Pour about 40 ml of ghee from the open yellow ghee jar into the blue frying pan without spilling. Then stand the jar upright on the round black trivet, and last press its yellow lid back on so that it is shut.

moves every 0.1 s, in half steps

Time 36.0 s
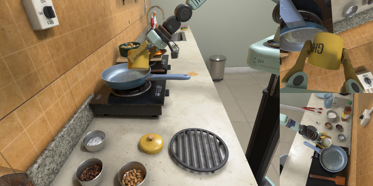C529 R494557404426568504455455423083e580490399

R544510435520466504500
R544516433520466504500
R546520432520466504500
R548526430520466504500
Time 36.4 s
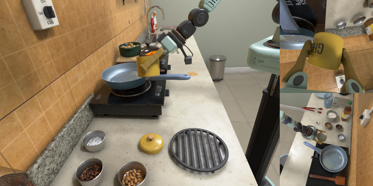C529 R503560391424565496476467409083e583486395

R550532428520464504500
R550540426518464504500
R552546426516464503500
R553554424516462503500
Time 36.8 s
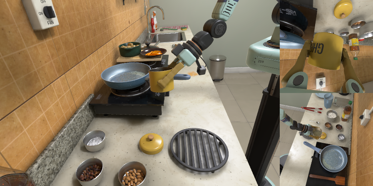C529 R513568376424564486501480402083e583487389

R555560424516462503500
R555564424516462503500
R555564424514462503500
R555564424512462503500
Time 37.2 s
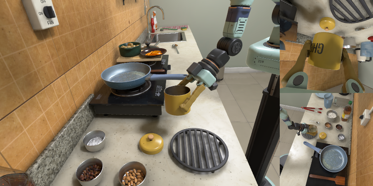C529 R524581360428564474527492404083e579494381

R554564428512464503500
R545566440510468503500
R536568453506476502500
R525566468504484502500
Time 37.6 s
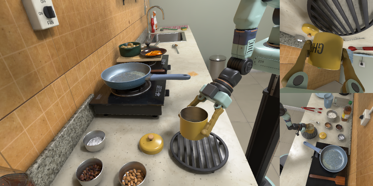C529 R533594347433564463548499412083e577506372

R516562481502490500500
R509546491
R506528497
R504516500
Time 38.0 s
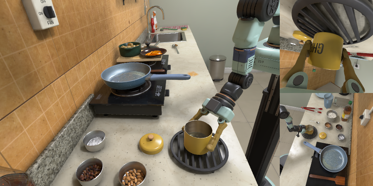C529 R535604344434564461551500414083e575516369

R502510500
R500506500
hold
hold
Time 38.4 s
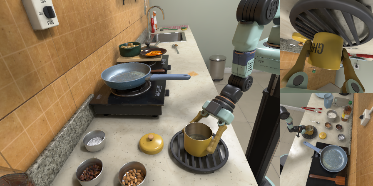C529 R535606344434564461551500414083e575517369

hold
hold
hold
hold
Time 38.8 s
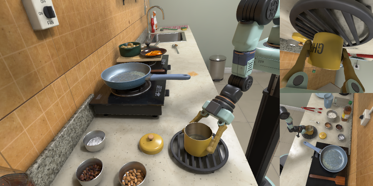C529 R535606344434564461551500414083e575517369

hold
hold
hold
hold
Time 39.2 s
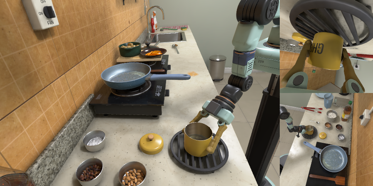C529 R535606344434564461551500414083e575517369

hold
hold
hold
hold
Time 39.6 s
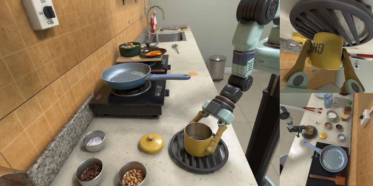C529 R535606344434564461551500414083e575517369

hold
hold
hold
hold
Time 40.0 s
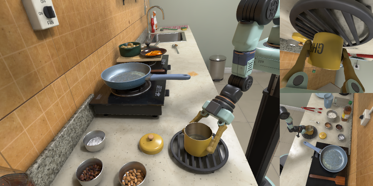C529 R535606344434564461551500414083e575517369

hold
hold
hold
hold
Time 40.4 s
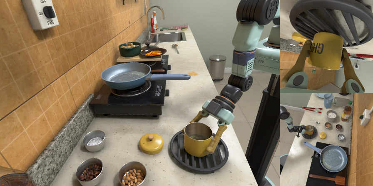C529 R535606344434564461551500414083e575517369

hold
hold
hold
hold
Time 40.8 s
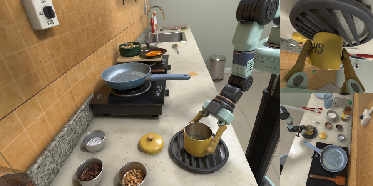C529 R535606344434564461551500414083e575517369

hold
hold
hold
hold
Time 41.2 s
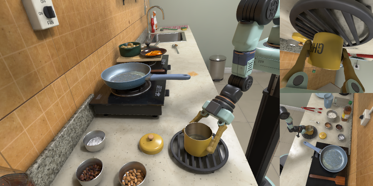C529 R535606344434564461551500414083e575517369

hold
hold
hold
hold
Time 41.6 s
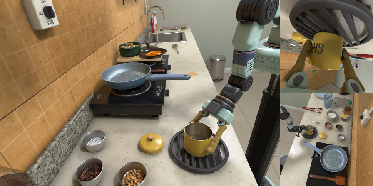C529 R535606344434564461551500414083e575517369

hold
hold
hold
hold
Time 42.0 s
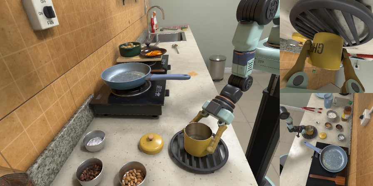C529 R535606344434564461551500414083e575517369

hold
hold
hold
hold
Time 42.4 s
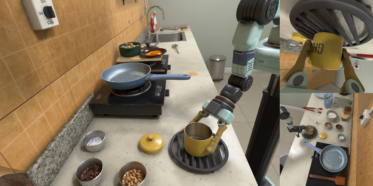C529 R535606344434564461551500414083e575517369

hold
hold
hold
hold
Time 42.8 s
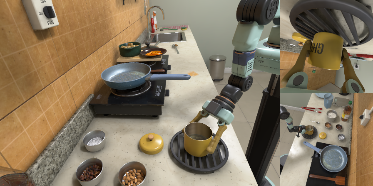C529 R535606344434564461551500414083e575517369

hold
hold
hold
hold
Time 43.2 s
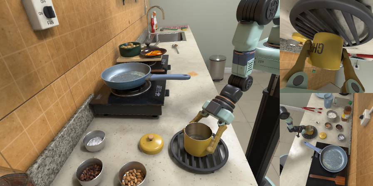C529 R535606344434564461551500414083e575517369

hold
hold
hold
R500502500500500500517
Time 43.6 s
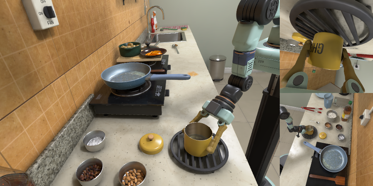C529 R535606344434564461551500414083e575517369

hold
hold
hold
hold
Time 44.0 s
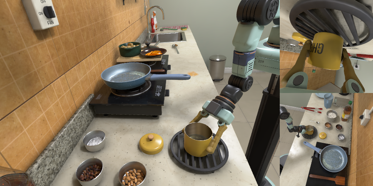C529 R535606344434564461551501414083e575517368

hold
hold
hold
hold
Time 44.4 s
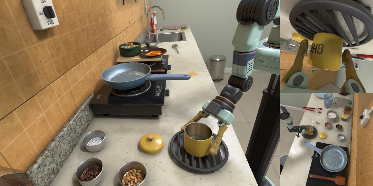C529 R535606344434564461551500414100e575517369

hold
R500496502
R500488502
R500474500500500498500
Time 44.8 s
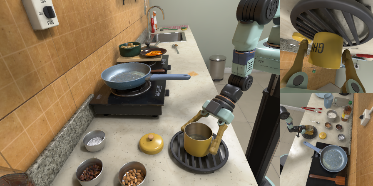C529 R535606345434564461551500414100e575516369

R502450500502500496500
R500426500502500494497
R492412505502502494500
R479406510502504496490
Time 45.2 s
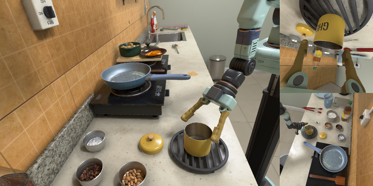C529 R535591345436567462551500414098e579501372

R465404515502508496500
R450412520502512496485
R433450529502516494500
R423496534505518492487
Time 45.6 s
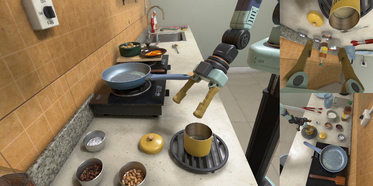C529 R525575349436570468544499410075e585489379

R427544534505516492500
R437576529505512492491
R450586524503510492500
R458580521502510494497
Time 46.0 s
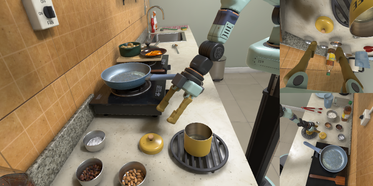C529 R513585355438575476536500407055e575501380

R471558516502508496500
R483536511
R494518505500502498500
hold
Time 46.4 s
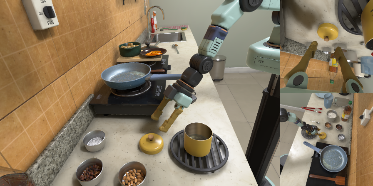C529 R507596357439577479532500405052e572510380

hold
hold
hold
hold
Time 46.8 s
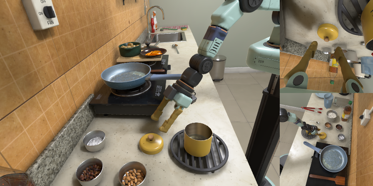C529 R507596357440577479532500405052e572510380

hold
hold
R494508499500500500497
R486518497500500500493
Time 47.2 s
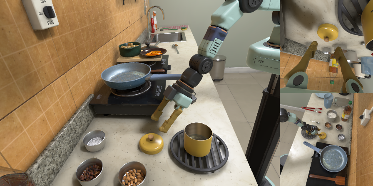C529 R507597357440577479532500405052e572511380

R477532492
R469540489500500500488
R471540490
R475532492
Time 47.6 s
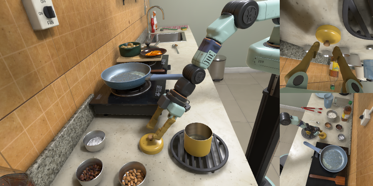C529 R501604356440577479532500405040e570522379

R480524494
R486516497
R492508497
R496504500500500502497
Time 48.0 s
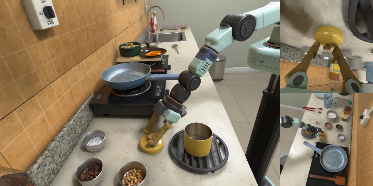C529 R498608355440577480532500405040e570529379

hold
R500500500500500500460
hold
hold
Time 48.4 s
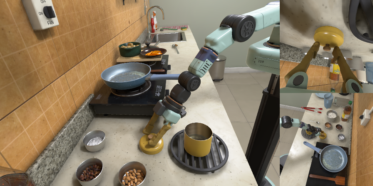C529 R498608355439577480532500405036e570529379

hold
hold
hold
hold
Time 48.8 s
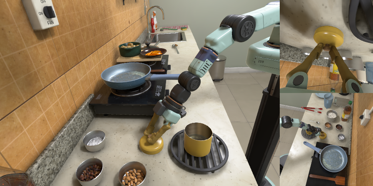C529 R498608355439577480532500405019e570529379

hold
hold
hold
hold
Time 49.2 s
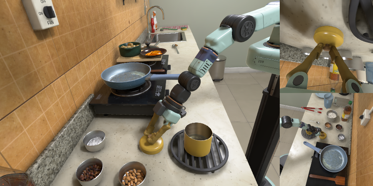C529 R498608355439577480532500405019e570529379

hold
R502488500
R504474500
R510454499500498500500
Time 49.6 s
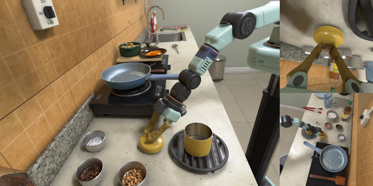C529 R498606355439577479532500405019e570526379

R516436495
R531420491500496500500
R547416488500494500500
R564426481500490500500
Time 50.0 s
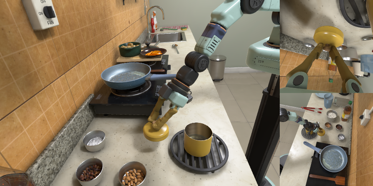C529 R503593353440577478534500406019e573508379

R578440476500488498500
R589456473500486498500
R595470472500484500500
R589486473500482500500
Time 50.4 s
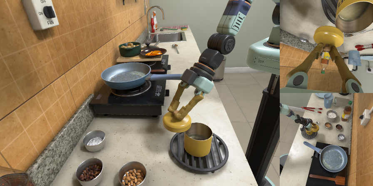C529 R522580348442577472543500410019e582493377

R578496476500484498500
R558500483500488498500
R535502489500492498500
R517502493
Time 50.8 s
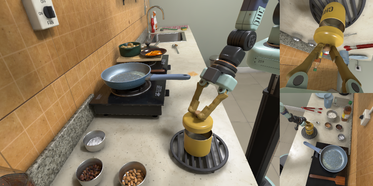C529 R534580345445577468551500414019e586489375

hold
hold
hold
hold
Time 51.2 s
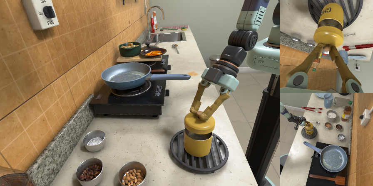C529 R535580344445577467551500414019e587489375

hold
hold
hold
hold
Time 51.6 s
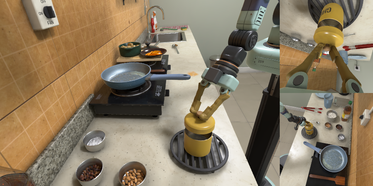C529 R535580344445577467551500414019e587489375

hold
hold
hold
hold
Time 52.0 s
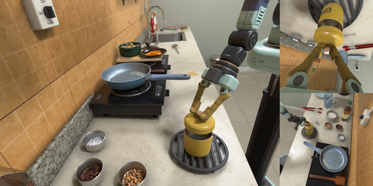C529 R535580344445577467551500414019e587489375

hold
hold
hold
hold
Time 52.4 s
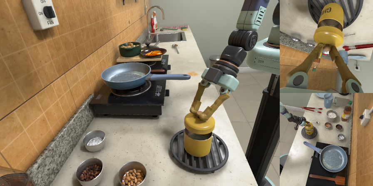C529 R535580344445577467551500414019e587489375

hold
hold
hold
hold
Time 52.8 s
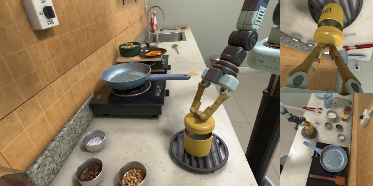C529 R535580344445577467551500414019e587489375

hold
hold
hold
hold
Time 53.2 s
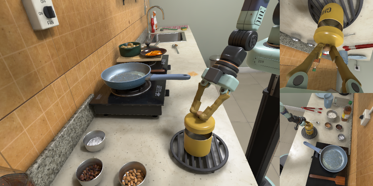C529 R535580344445577467551500414019e587489375

hold
hold
hold
hold
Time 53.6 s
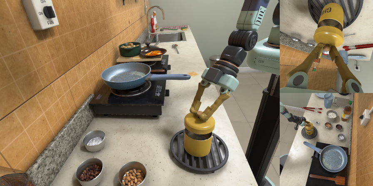C529 R535580344445577467551500414019e587489375

hold
hold
hold
hold
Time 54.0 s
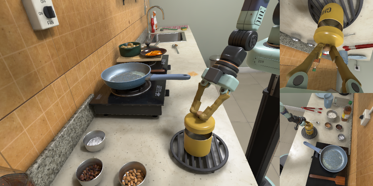C529 R535580344445577467551500414019e587489375

hold
hold
hold
hold
